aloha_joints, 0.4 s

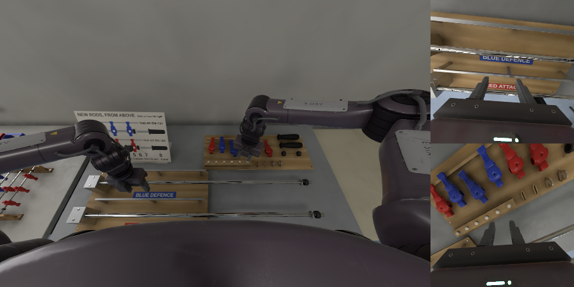R joints 87 33 -109 98 -70 -5 -2, 455 -134 111, 0 -1 -100, -40 -92 1, 31. L joints 101 74 -124 128 -74 -6 -38, 298 298 139, -13 0 -99, 0 -100 0, 60. Torso joints 822. Base. Head 0 56. Camera 127 1 713, 56 0 -83, 0 -100 0
[1.764, 1.297, -2.161, 2.233, -1.296, -0.100, -0.672, 0.54, 1.523, 0.574, -1.903, 1.706, -1.225, -0.090, -0.033, 0.28, 0.822, 0.000, 0.000, 0.000, 0.000, 0.977]

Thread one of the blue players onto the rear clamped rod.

[1.766, 1.300, -2.159, 2.236, -1.299, -0.098, -0.671, 0.54, 1.491, 0.242, -1.948, 1.287, -1.169, 0.027, -0.412, 0.28, 0.821, 0.000, 0.000, 0.000, 0.001, 0.975]
